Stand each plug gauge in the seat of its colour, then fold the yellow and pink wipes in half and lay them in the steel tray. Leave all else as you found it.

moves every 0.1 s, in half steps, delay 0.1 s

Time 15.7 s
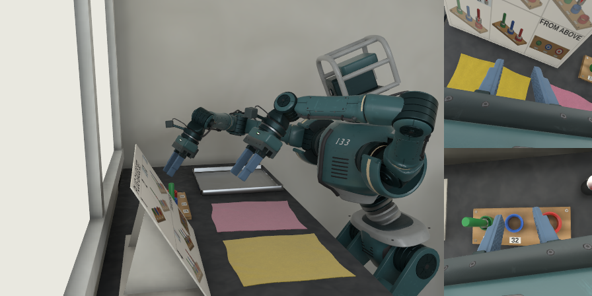C512 R452601625445581481468500595046e515571700 L509578530439577479468500595046e606537501

R462500601502520504500
R462500601501522506500
R461502600499522504500
R462502601499520504500
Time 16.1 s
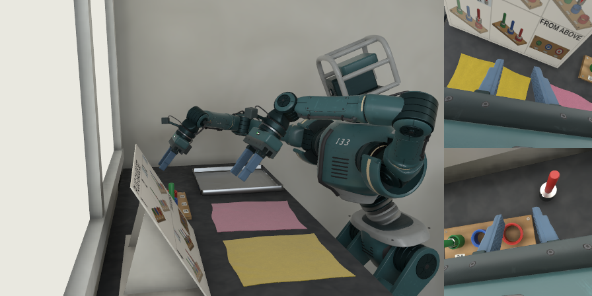C512 R444601648440579491483499599046e520573711 L509578530439577479468500595046e606537501

R462500601499520504500 L498500499
R462500601499522504500e523502529
R462500601499522504500e519498524 L501500498
R462500601501520506500
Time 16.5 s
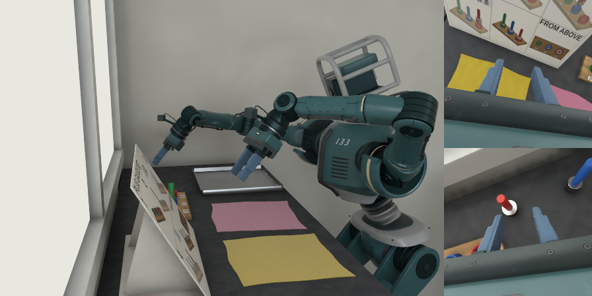C512 R435601670436577499499500600046e525575718 L509578530439577479468500595046e606537501

R464502600501520506500
R465502598499520504500
R470500587500518503500
R478498565500514503500
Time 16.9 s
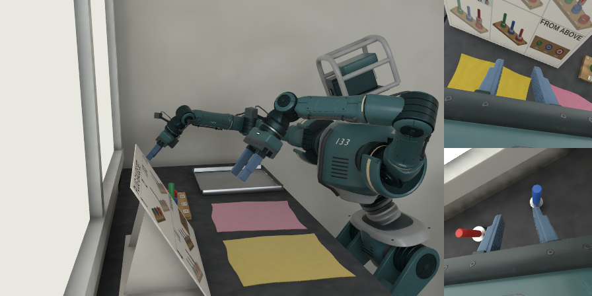C512 R428602692435575509514501599046e528576722 L509578530439577479468500595046e606537501

R486500538500508503500
R494500516
hold
hold
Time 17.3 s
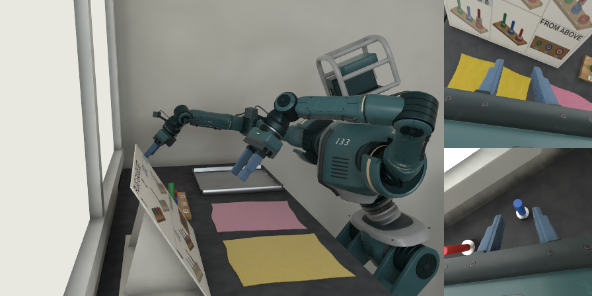C512 R425601699434574512519501598046e528576723 L509578530439577479468500595046e606537501

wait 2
R487522503500502500500
R475544508
R467554509501502498500
R464550509
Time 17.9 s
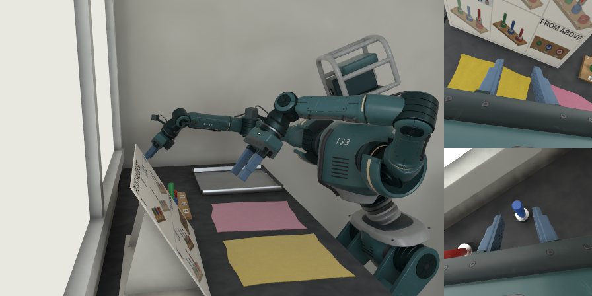C512 R423606700434574513520501598046e527578721 L509578530439577479468500595046e606537501

R466542506
R474532507
R486518504
hold
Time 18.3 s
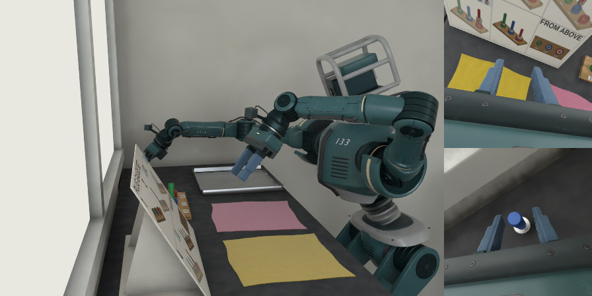C512 R415615701435575513520500598046e523581716 L509578530439577479468500595046e606537501

R500498500
R500498500500500500460
R500500500500500500460
R500500500500500500460
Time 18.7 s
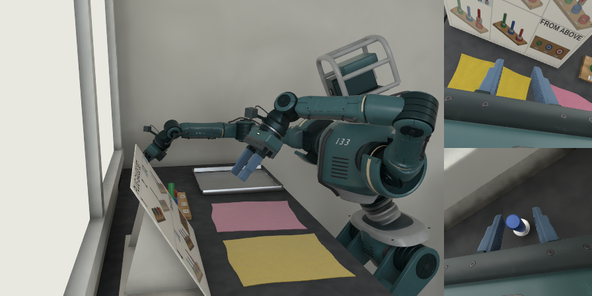C512 R415616702435575513520500598045e523581716 L509578530439577479468500595046e606537501

R500500500500500500464
hold
hold
hold
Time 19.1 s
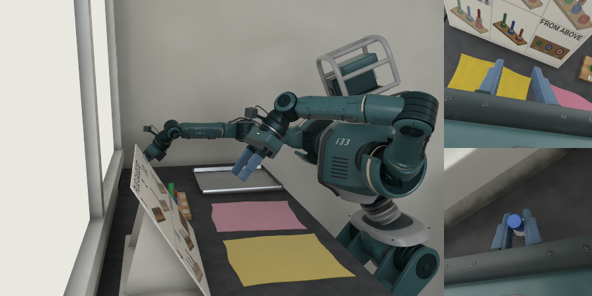C512 R415616701435575513520500598018e523581716 L509578530439577479468500595046e606537501

hold
R503474497
R507446488500498500500
R524430462500490503500
R540438437502482501500e513476516
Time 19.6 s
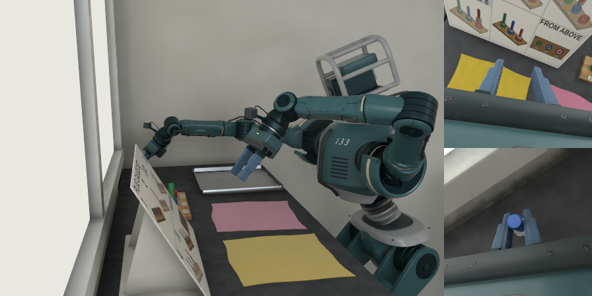C512 R416611701435575513520500598017e523579716 L509578530439577479468500595046e606537501

R549462419500476500500e517484520
R554486407500470500500e519494521
R558500402500466500500
R559502401498466499500
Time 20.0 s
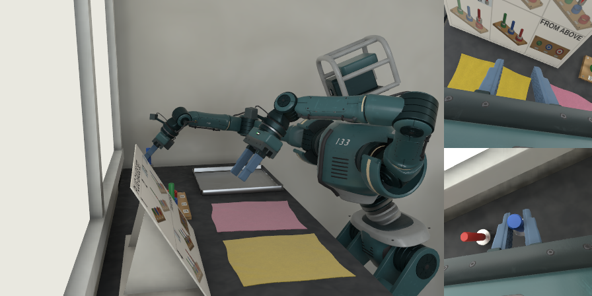C512 R426602684433574502502499600017e526576720 L509578530439577479468500595046e606537501

R560502399498468499500
R561502402500468500500
R562502401500466500500
R562502401500466500500
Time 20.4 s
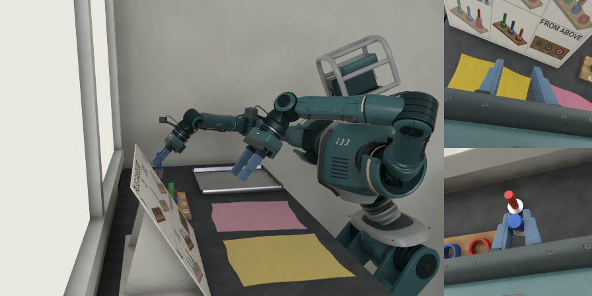C512 R438603662435574485478500598017e528577722 L509578530439577479468500595046e606537501

R562502401500468500500
R561502402500468500500e487492484
R561502402500468500500
R557500410500470500500
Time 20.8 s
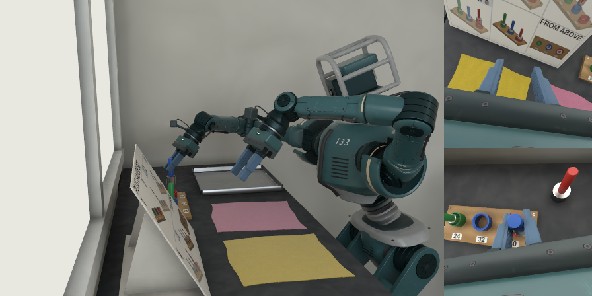C512 R452604641440574470454499589017e525576719 L509578530439577479468500595046e606537501

R547502427498474499500
R532500449498482499500
R517498473500490500500 L500500500
hold
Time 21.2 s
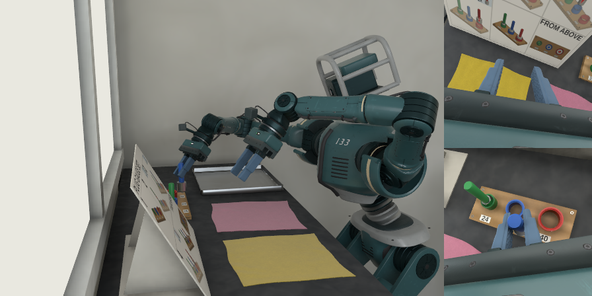C512 R462604624447574459439500579017e522576714 L509578530439577479468500595046e606537501

hold
hold
R482500487
R463500472
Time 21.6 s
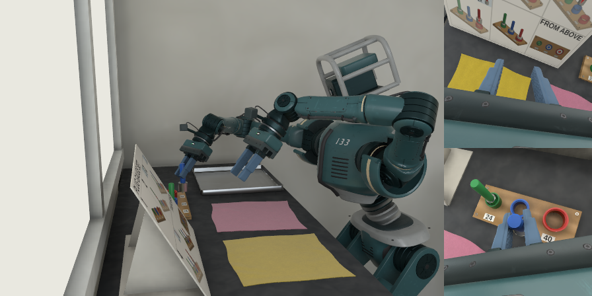C512 R462604623448574458437499578017e522576714 L509578530439577479468500595046e606537501

R457504464
R462506468
R476514482
R489522494
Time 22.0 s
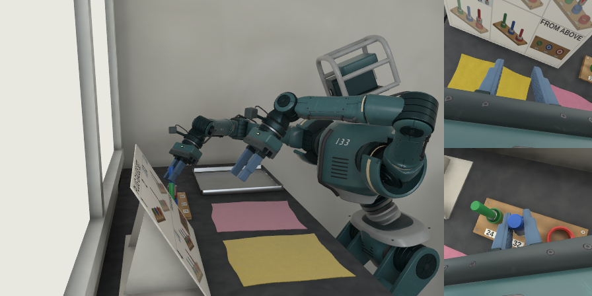C512 R454605616448575458437499578017e517576706 L509578530439577479468500595046e606537501

R498526499
R502526501
R502526501e502506504
R500526503e500502500
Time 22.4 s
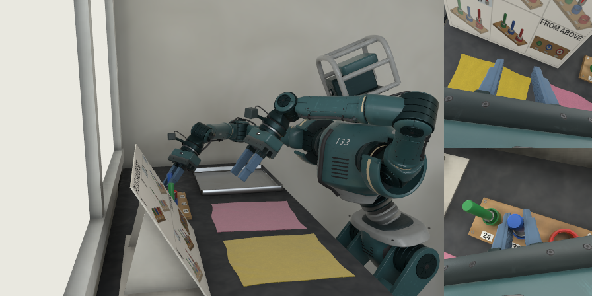C512 R453611615448574458437500578017e516579705 L509578530439577479468500595046e606537501

R500514503
hold
hold
hold
R499504502500500500529
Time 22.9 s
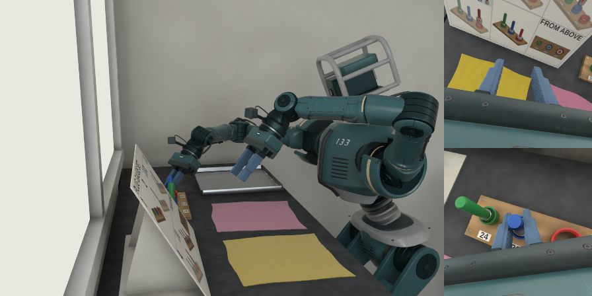C512 R453613616448574458437500578017e516579705 L509578530439577479468500595046e606537501

hold
R500502500
hold
hold
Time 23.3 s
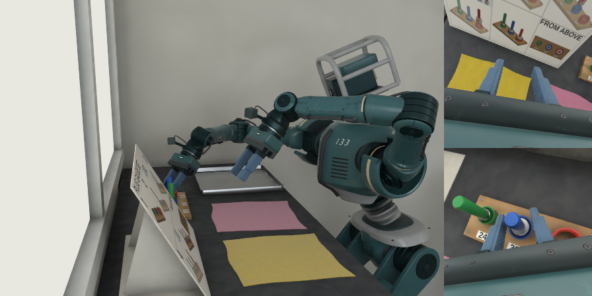C512 R453614616448574458437500578043e516579706 L509578530439577479468500595046e606537501

hold
R506488505
R515466513
R515448528501504498500 L501500498
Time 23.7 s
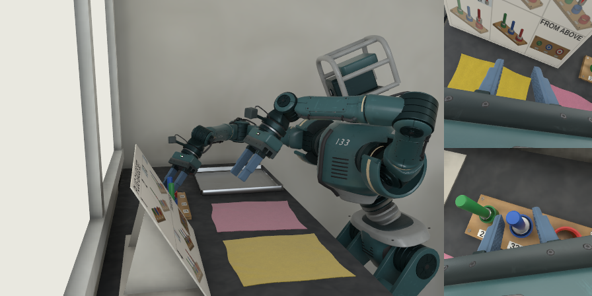C512 R454612617448574458437500578046e517579706 L509578530439577479468500595046e606537501

R504442548501512496500
R482454568502520494500
R458478585504528493500
R443494590503532490500 L501500498
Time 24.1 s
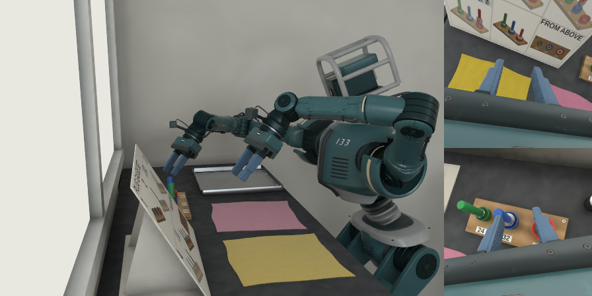C512 R453601629446576465446501584046e520575711 L509578530439577479468500595046e606537500

R436498595503536490500e503488503
R438498594505536491500e500484497
R442498592505534491500
R448498581505530491500
